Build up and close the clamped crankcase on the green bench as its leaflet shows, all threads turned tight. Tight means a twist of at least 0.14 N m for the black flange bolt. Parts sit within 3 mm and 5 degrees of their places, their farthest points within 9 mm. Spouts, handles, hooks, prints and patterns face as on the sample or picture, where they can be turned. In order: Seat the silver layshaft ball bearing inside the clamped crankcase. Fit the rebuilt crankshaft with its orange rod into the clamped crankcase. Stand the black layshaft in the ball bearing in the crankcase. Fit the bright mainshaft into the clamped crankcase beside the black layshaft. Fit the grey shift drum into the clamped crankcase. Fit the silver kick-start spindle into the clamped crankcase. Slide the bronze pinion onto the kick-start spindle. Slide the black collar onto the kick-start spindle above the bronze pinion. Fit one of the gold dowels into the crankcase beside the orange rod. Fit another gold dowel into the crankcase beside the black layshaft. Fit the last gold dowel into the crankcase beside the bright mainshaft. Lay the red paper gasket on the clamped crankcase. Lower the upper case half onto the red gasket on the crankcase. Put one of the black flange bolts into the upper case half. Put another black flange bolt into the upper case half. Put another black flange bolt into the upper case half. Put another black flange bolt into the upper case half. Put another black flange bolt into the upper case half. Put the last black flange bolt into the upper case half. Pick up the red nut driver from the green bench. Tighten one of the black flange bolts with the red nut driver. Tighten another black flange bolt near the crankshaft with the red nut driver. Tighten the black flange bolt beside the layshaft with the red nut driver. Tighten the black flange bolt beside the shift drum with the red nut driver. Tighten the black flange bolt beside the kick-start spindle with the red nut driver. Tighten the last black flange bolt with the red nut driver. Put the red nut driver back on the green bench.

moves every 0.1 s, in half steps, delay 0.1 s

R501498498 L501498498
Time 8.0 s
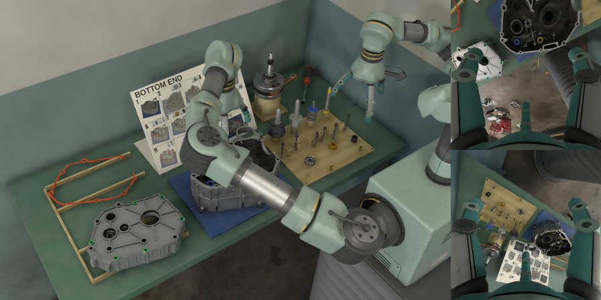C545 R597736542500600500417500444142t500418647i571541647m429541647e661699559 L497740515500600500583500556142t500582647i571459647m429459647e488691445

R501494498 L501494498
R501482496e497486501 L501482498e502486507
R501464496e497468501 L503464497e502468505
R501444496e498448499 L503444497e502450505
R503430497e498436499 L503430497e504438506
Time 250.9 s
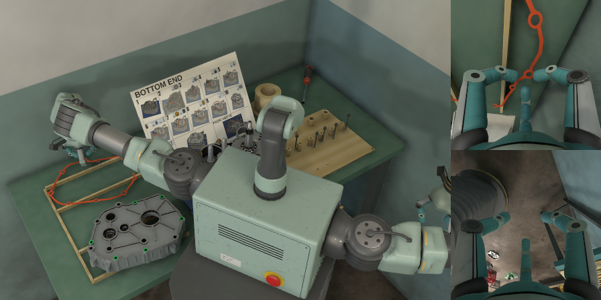C545 R641776461500600500586500449060t500462647i532519647m467519646e662713394 L375817562500600500403500525027t500522632i518489633m482489633e398724504

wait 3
L503496497
hold
L503494497
hold
hold
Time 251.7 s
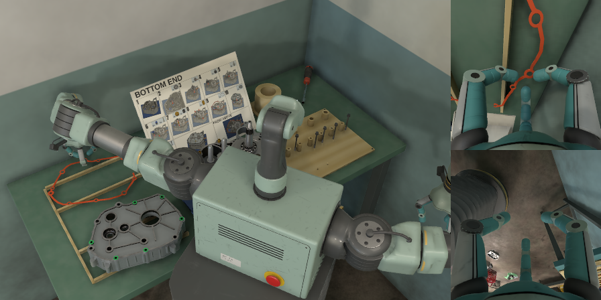C545 R641776461500600500586500449060t500462647i532519647m467519646e662713394 L376817562500600500403500525028t500522632i518489633m481489633e398724504

L501496496
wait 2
L498498499
L497502503
L495504507
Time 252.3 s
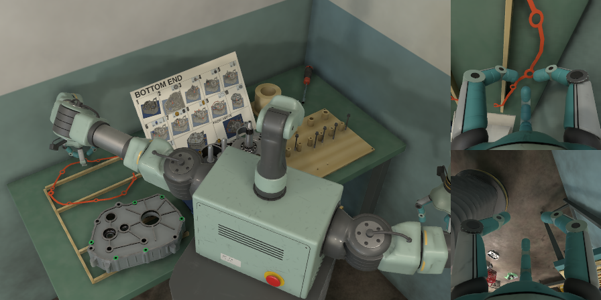C545 R641776461500600500586500449060t500462647i532519647m467519646e662713394 L376818562500600500403500525028t500522632i518489633m481489633e398724504

L495504507
L496504505
Le509506510
hold
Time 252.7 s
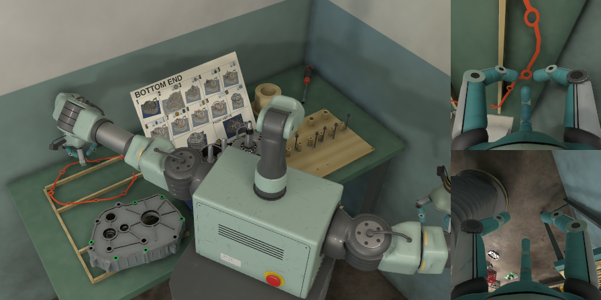C545 R641776461500600500586500449060t500462647i532519647m467519646e662713394 L375819563500600500403500525028t500522632i518489633m481489633e400725508

hold
L499496496
hold
hold
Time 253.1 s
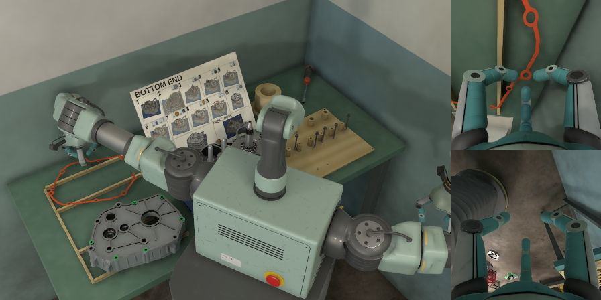C545 R641776461500600500586500449060t500462647i532519647m467519646e662713394 L375819563500600500403500525028t500522632i518489633m481489633e400725507

hold
L501502498
L501510498e508510507
L501514498e509514512
L499516496e507516511
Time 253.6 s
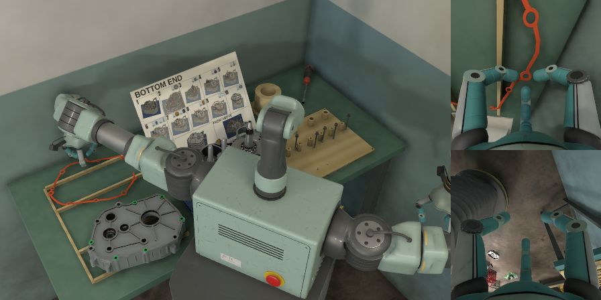C545 R641776461500600500586500449060t500462647i532519647m467519646e662713394 L375820563500600500403500525028t500522632i518489633m481489633e401726508

L499512496e505512508
Le504510506
L503500499500500500500
L503498499
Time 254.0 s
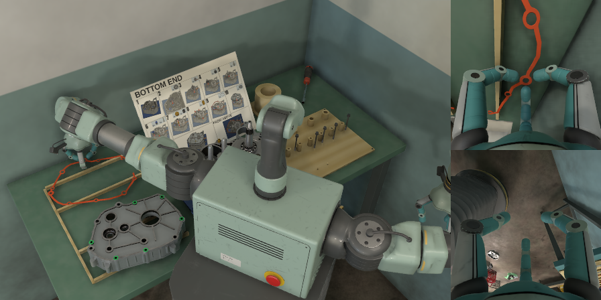C545 R641776461500600500586500449060t500462647i532519647m467519646e662713394 L374822563500600500403500525028t500522632i518489633m481489633e401727509

hold
hold
hold
Lt500496500i496503500m504502500
Lt500495500
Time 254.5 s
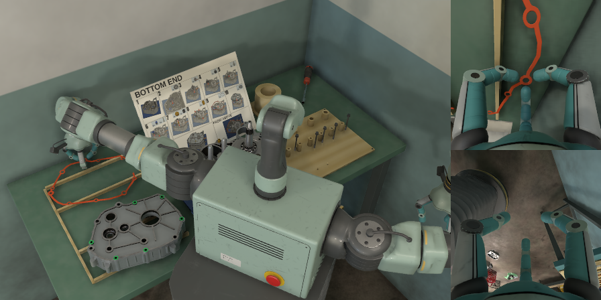C545 R641776461500600500586500449060t500462647i532519647m467519646e662713394 L375822563500600500403500525027t500522632i518489633m481489633e402727509

Lt500495500i496503500m505503500
Lt500496500i496502500m504502500
Lt500499500i499500499m501501499
Lt500499499i496502498m503502498
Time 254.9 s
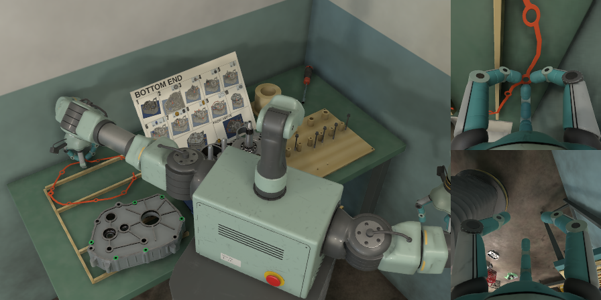C545 R641776461500600500586500449060t500462647i532519647m467519646e662713394 L375822563500600500403500525016t500516633i514492633m486492633e402727509

Lt500499498m504502497
Lt500498499i496502498m504502498
hold
hold
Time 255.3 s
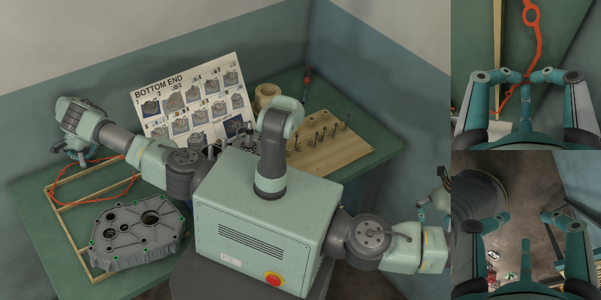C545 R641776461500600500586500449060t500462647i532519647m467519646e662713394 L375822563500600500403500525015t500516632i513493632m487493632e402727509

L501486496
L501472496m503502498
L502456494
L503444492
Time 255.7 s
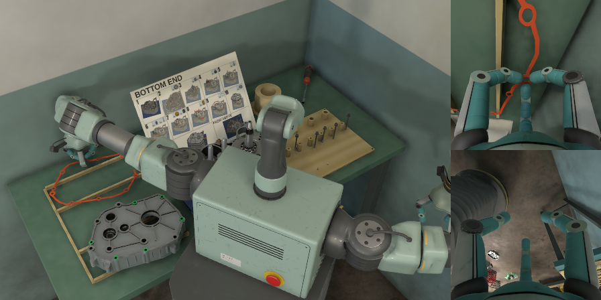C545 R641776461500600500586500449060t500462647i532519647m467519646e662713394 L375820563500600500403500525014t500516632i513492632m487493632e401727508

L503444491
L505450491
L505464493
L504478495
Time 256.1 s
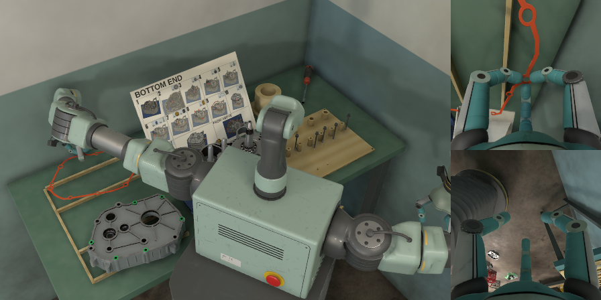C545 R641776461500600500586500449060t500462647i532519647m467519646e662713394 L375813562500600500403500525014t500516632i512492632m487493632e397725502

L502488494
hold
hold
hold
